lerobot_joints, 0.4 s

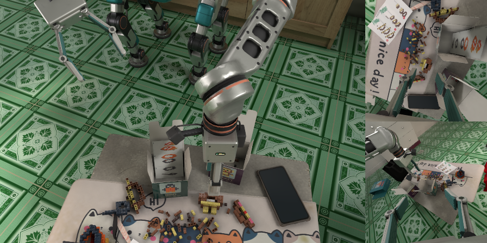R joints 120 18 -106 94 -150 25 -130, 686 127 303, 30 74 -60, 83 -52 -22, 101. L joints 85 29 -29 56 66 -94 -32, 766 450 137, 7 3 -100, -91 -41 -8, 56. Torso joints 10. Camera 1101 532 748, -58 -27 -77, -42 91 -1
{"right_j1.pos": 119.9, "right_j2.pos": 17.9, "right_j3.pos": -106.0, "right_j4.pos": 93.7, "right_j5.pos": -150.4, "right_j6.pos": 24.8, "right_j7.pos": -130.3, "right_grip.pos": 70, "left_j1.pos": 85.3, "left_j2.pos": 28.9, "left_j3.pos": -29.0, "left_j4.pos": 56.3, "left_j5.pos": 65.6, "left_j6.pos": -94.4, "left_j7.pos": -32.2, "left_grip.pos": 39, "t1.pos": 10.2}

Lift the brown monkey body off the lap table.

{"right_j1.pos": 115.3, "right_j2.pos": 17.5, "right_j3.pos": -107.2, "right_j4.pos": 84.6, "right_j5.pos": -149.1, "right_j6.pos": -0.8, "right_j7.pos": -135.8, "right_grip.pos": 65, "left_j1.pos": 85.5, "left_j2.pos": 26.3, "left_j3.pos": -31.5, "left_j4.pos": 47.6, "left_j5.pos": 60.8, "left_j6.pos": -82.6, "left_j7.pos": -45.3, "left_grip.pos": 39, "t1.pos": 11.1}
